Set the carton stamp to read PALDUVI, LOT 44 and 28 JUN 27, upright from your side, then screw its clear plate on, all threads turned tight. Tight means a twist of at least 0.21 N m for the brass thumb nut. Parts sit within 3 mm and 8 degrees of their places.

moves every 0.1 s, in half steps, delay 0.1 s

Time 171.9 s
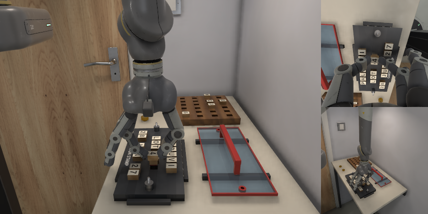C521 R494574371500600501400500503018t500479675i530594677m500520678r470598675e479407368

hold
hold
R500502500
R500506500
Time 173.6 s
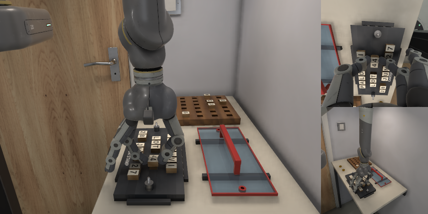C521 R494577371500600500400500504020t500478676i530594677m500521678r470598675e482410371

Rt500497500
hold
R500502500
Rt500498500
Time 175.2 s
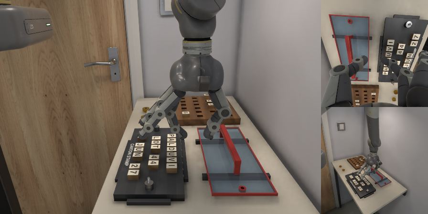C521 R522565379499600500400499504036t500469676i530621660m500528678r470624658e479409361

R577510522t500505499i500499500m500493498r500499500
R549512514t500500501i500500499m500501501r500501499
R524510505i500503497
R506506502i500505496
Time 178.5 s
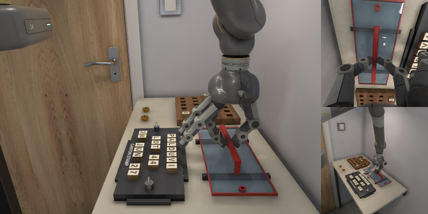C521 R541575384500600500400500504008t500484675i530617663m500514678r470617663e490424363

R500482500i500492505r500492505
R500472500i500492505r500492505
R498464500i500492505r500492505
R486458501i500492505r500492505
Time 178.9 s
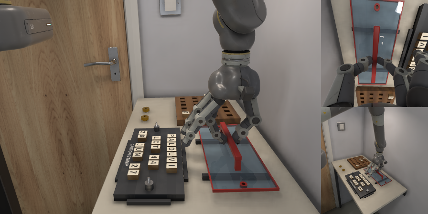C521 R541572384500600500400500503008t500484675i530608669m500514678r470607670e488422363

R470460501i500492504r500492504
R446468502i500492504r500496502
R426478503i500494503r500497501
R412490504r500497501
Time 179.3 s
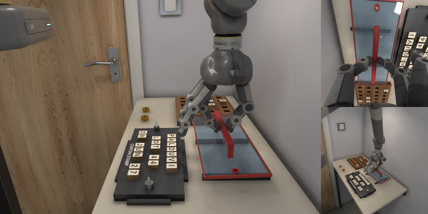C521 R534564385500600500400500503008t500484675i530598674m500514678r470598675e482413363

R404496504
R400498503
R402498504
R408502504
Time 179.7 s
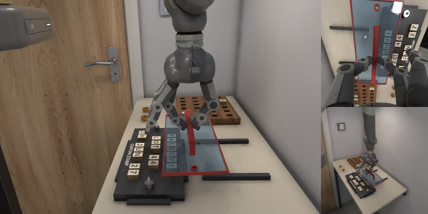C521 R513563385501600500400501504008t500484675i530595676m500514678r470595676e476404367

R420506504
R440508503
R462508502
R482504501
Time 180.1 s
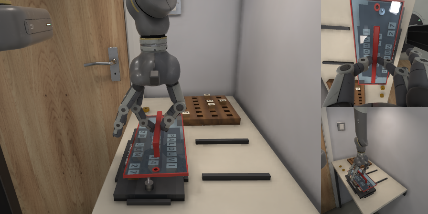C521 R496564386501600500400500504008t500484675i530595676m500514678r470595676e473399375

R494500500
hold
hold
R500502500
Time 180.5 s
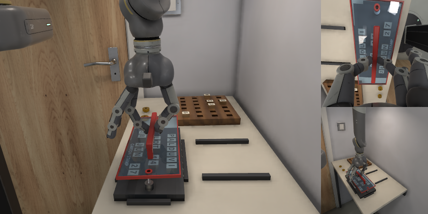C521 R493565386500600500400500504008t500484675i530595676m500514678r470595676e474399377

R498504498
R498504498
R498506500
R498508500
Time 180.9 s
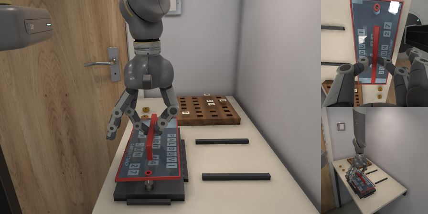C521 R493566386500600500400500504008t500484675i530595676m500514678r470595676e474400377

R500508500
R502508500
R500508500
hold
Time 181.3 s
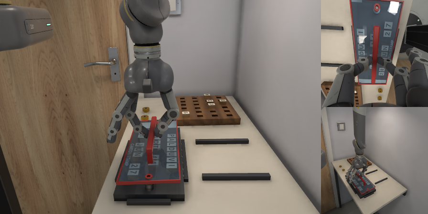C521 R493568386500600500400500503008t500484675i530595676m500514678r470595676e477402379

hold
hold
hold
R500502500
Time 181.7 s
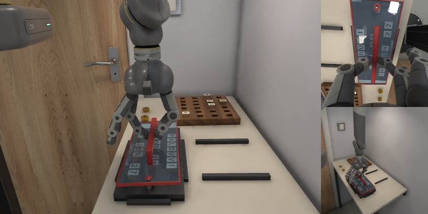C521 R493569386500600500400500504008t500484675i530595676m500514678r470595676e477402380

R500506500
R500506500
R500504500t500516493m500474487r500499500
R498502500t500505498m500491497r500499500
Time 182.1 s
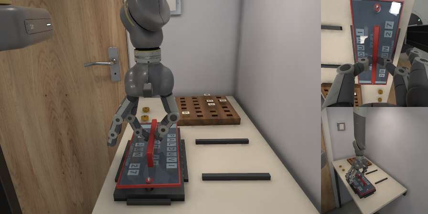C521 R493570386500600500400500503008t500484675i530595676m500514678r470595676e478403380

Rt500499500m500501500r500501500
Rt500498500m500502500r500501500
Rt500497500m500503500
Rt500496500m500504500
Rt500490500i500515492m500509500r500514492
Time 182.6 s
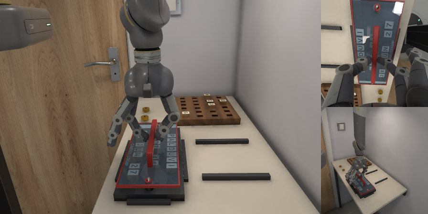C521 R493570386500600500400500504014t500480676i530595676m500517678r470596676e478403381

Ri500517491r500519489
Rt500494500i500520487r500520488
Rt500498500i500515489m500502500r500517488
R500498500i500513490r500511491
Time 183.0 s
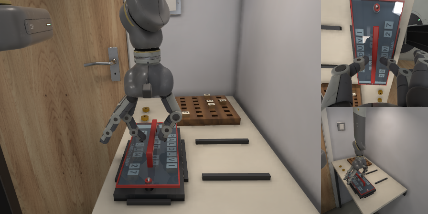C521 R493570386500600500400500504030t500472676i530615664m500525678r470617663e478403381

R500488500i500509493r500507494
R500474502t500497500m500504500
R499464516500496500500r500502498
R496460536500490500500t500497500i500501499m500503500
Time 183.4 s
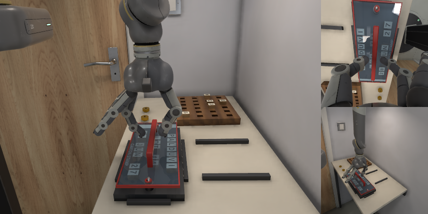C521 R493566387500600500400500503033t500471676i530624658m500527678r470624658e476401379

R493462564500482500500
R488468590500476500500e478478545
R487480606500470500500e487488561
R487490614500468500500e495498562
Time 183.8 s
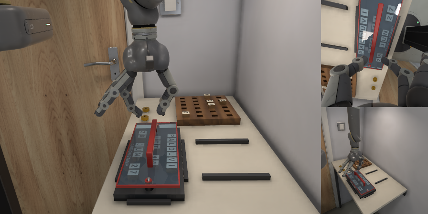C521 R491558403500600500401500488037t500469676i530624657m500529678r470624657e470395384

R487494618500468500500e501504562
R485498619502466500500e505510560
R485500617502466502500e507514558
R485502617500466502500e507520556
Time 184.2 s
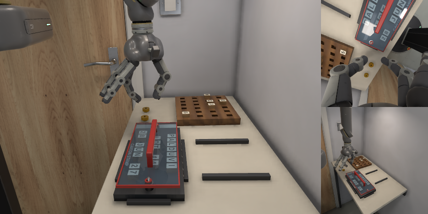C521 R487558429500600500407500463037t500469676i530624657m500529678r470624657e469395398

R487512618500466500500
R487526614502468500500
R487542608502470500500
R488556598502472500500
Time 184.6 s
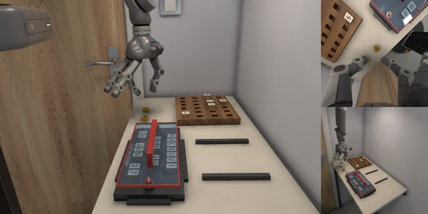C521 R484563458499600499421499438037t500469676i530624657m500529678r470624657e474405416

R491564572502480498500
R494562544502488498500
R497546520
R502530504
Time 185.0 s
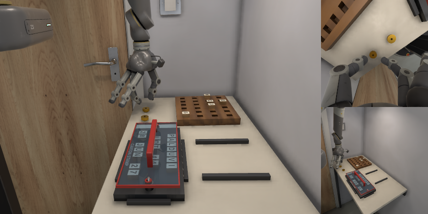C521 R482575469500600500429499430037t500469676i530624657m500529678r470624657e477415427

R502514498
hold
R500498498500498500500
hold
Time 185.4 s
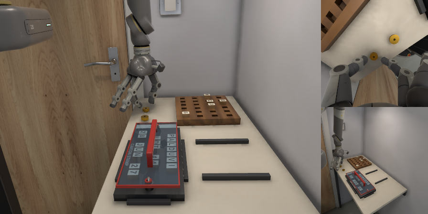C521 R483578469500600500429500430037t500469676i530624657m500529678r470624657e477418430

hold
R500512504
R500524506
R502524504
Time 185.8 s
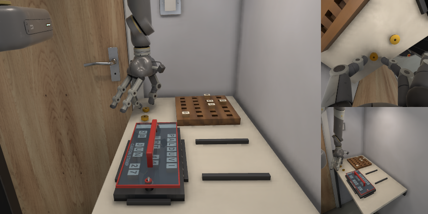C521 R483580469500600500429500429037t500469676i530624657m500529678r470624657e478419430

R502518500
R500514498
R500508500
R500504502
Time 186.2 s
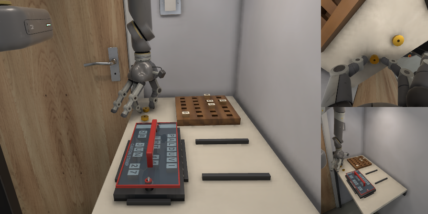C521 R483584470500600500429500429037t500469676i530624657m500529678r470624657e479423433

hold
hold
Rt500504500m500495500
Rt500505500
Rt500505500m500495500
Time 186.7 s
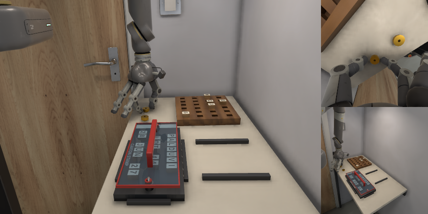C521 R483584470500600500429500429034t500470676i530624657m500527678r470624657e479423433

Rt500505500m500495500
Rt500505500m500495500
Rt500505500m500498500
Rt500502499i500499501m500496498r500499501
Rt500504498i500493506m500491496r500496504
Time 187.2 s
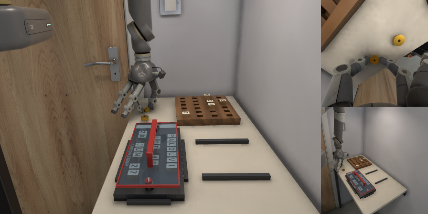C521 R483584470500600500429500429025t500475676i530624657m500523679r470624657e478423433

Rt500504498m500489496r500493506
Rt500506498i500492506r500492506
R500496500i500492506r500492506
R500486498i500492506m500491498r500492506
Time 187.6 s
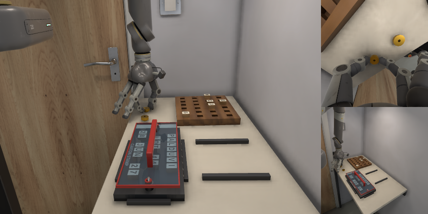C521 R483584470500600500429500429024t500475676i530618663m500522678r470618662e479423433

R500472496i500492505r500492505
R503458484i500492505r500492505
R508452466500498500500i500492505r500492505
R515456443500494500500i500492505r500492505
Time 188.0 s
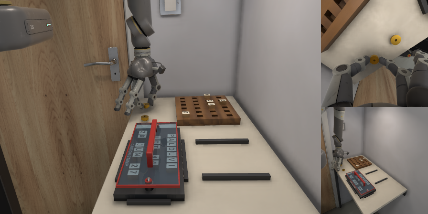C521 R483578468500600500429500430024t500475676i530608669m500522678r470609669e478418429

R518464421500492500500i500492505r500492505
R522476405500490500500i500494503r500491504
R523486397500490502500
R523494393500490502500
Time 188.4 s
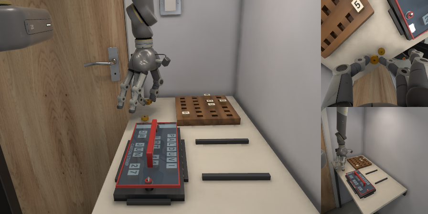C521 R487570452501600500433501425024t500475676i530599675m500522678r470599674e478409416

R525498395500490500500i500498501r500498501
R522502403498490500500
R520504415498492500500
R515506437500494500500
